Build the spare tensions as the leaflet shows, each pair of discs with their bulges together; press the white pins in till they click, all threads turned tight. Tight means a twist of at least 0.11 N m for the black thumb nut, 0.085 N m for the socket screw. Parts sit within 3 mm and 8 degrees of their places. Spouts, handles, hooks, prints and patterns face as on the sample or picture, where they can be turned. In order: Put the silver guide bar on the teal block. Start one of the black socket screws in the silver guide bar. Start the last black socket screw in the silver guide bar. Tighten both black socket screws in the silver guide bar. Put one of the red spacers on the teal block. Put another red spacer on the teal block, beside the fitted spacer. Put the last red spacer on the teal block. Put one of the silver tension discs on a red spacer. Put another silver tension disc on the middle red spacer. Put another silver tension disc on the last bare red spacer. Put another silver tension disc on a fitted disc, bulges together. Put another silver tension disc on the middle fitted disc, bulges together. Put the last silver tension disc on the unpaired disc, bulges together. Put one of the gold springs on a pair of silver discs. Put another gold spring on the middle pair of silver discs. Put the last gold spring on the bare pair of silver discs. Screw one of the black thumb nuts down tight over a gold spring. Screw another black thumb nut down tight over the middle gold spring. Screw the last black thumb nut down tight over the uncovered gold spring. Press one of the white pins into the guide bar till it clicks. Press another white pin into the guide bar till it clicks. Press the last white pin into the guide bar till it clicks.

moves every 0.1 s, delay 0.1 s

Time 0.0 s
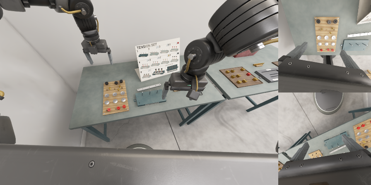C554 R543589308500600500400500503110e603503310 L445589370500600500600500496110e410506321

hold
B505500495
B518500483
B532499469
L503503506 B540499461
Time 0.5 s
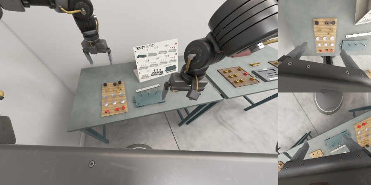C554 R543589309500600501400500504110e603504312 L446588370500600500600500496110e409506320

R504503507 B536499465
R502501502 B525499477
hold
L496494488
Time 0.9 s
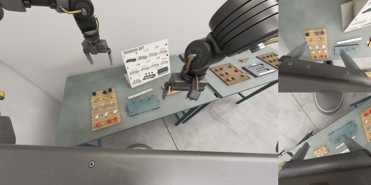C555 R543590307499600499400499504110e602503305 L445591369499600498600500496110e408506315

hold
hold
hold
hold
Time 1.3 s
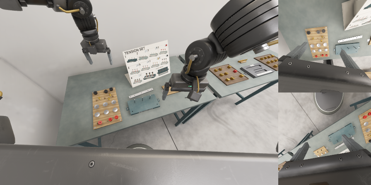C554 R543588308500600501400500503110e604503313 L446588370500600501600500496110e410506323

hold
hold
hold
hold
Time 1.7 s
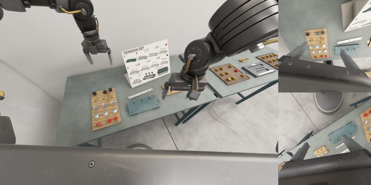C555 R543590308500600499400500504110e603503308 L445590369500600499600500496110e409506319

L500498496 B500500500
hold
hold
hold
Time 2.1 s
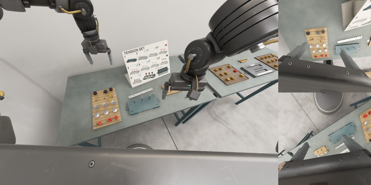C554 R543589308500600500400500504110e603503310 L445589370500600500600500496110e409506321

hold
R502499504500512500460e501492494 L508499496500504500460
R506501513500526500460e504492493 L517503497500508500460
R510511522500541500460e506505500 L528518499500513500460
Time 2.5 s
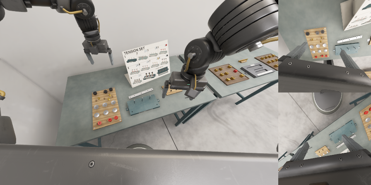C554 R544589310500600500401500515108e604502310 L448590370500600499600500492104e411506321

R512522527500551500460e507518508 L535533500500517500460
R512528529500555500460e506523511 L538541500500520500460
R511528529500556500460e506523511 L538540498500520500470
R510527526501555500460 L537539496500520500500
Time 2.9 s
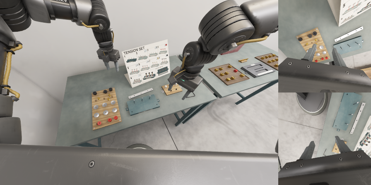C554 R548598320500600499436500577060e605507311 L461603369500600499595500468046e419512325

R511526525501555500470 L537539496501520499500
R511527526501556500500 L537539497501520499500
R511527528500556500500 L537540498500520500500
R511528528500556500500e502522507 L537540498500519500500
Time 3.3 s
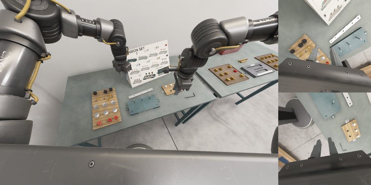C554 R553610332500600500513500599023e608518315 L477620368500600500581500442038e431522332

R511527527500555500500 L537539498500519500500e538526505
R511527527501556499500 L537539497501520500500e537529503
R511526526501555500500 L537538497501520500500e534536502
R511527526501555500500 L537539497501520499500e535541499
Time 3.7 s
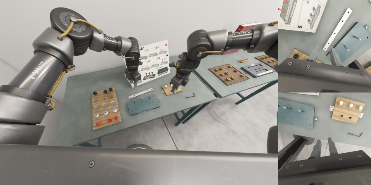C554 R558621343500600499581500559023e608528318 L493637366499600500561500421038e448534334

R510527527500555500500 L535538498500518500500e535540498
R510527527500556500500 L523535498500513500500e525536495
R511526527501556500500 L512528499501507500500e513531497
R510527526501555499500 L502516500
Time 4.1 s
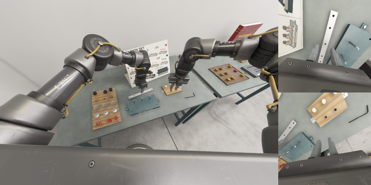C554 R562633355499600499598500481023e607539321 L505652365500600499542500409038e461550333

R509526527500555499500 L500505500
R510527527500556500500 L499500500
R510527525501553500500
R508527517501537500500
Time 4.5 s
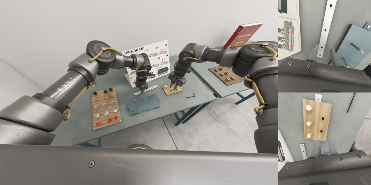C554 R567645366500600499554500416023e604551324 L506655365500600500541501409038e463555332

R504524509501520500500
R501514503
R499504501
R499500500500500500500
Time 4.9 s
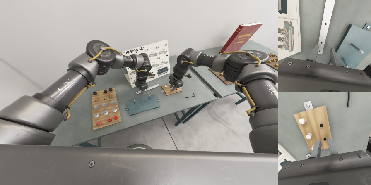C554 R569653370500600500530500405023e601559324 L506655365500600500541501409038e462555332

hold
hold
L508495506
L517490512
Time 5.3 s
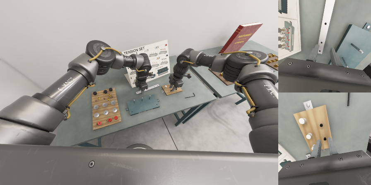C554 R569653370500600500530500405023e601559325 L506655366500600500541500409038e462555332

L523491516
L525495517499499500500
L523497515500500499500e538507483
L514497508e516494493
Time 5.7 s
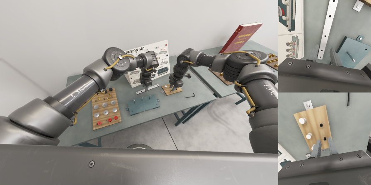C554 R569653370500600500530500405023e601559325 L515652372500600499542499409038e476558327

L501498502500500500500e501490500
Le499496501
hold
hold
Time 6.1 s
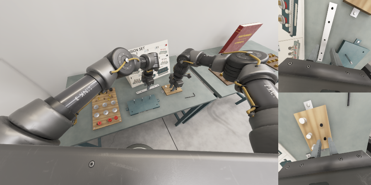C554 R569653370500600500530500405023e601559325 L517651373500600499541499409038e481557325

hold
hold
L493499499
L488499498501500500500e484496508
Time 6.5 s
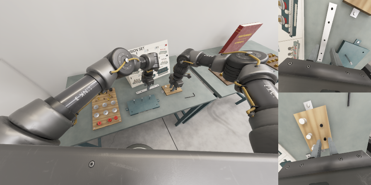C554 R569653370500600500530500405023e601559325 L517651373500600499541499409038e481557325

L489507498e488506506
L494515498e497516501
L498513499500500501500
hold
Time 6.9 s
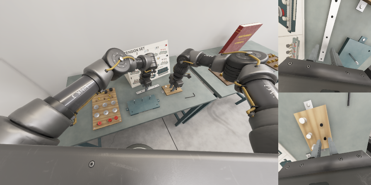C554 R569653370500600500530500405023e601559324 L513655373500600500541500409038e477559327

L500500499
hold
hold
hold
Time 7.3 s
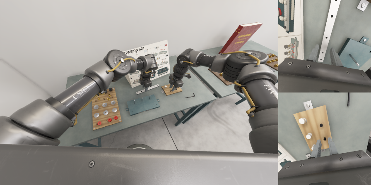C554 R569653370500600500530500405023e601559325 L513655373500600500541501409038e477560326

hold
L500508501
L499517501
L499519500e508523493
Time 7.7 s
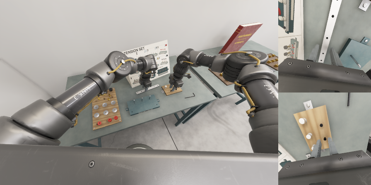C554 R569653370500600500530500405023e601559325 L513658373500600500541500409038e478561326

L500514500e507518494
L500508499500499500500
hold
hold
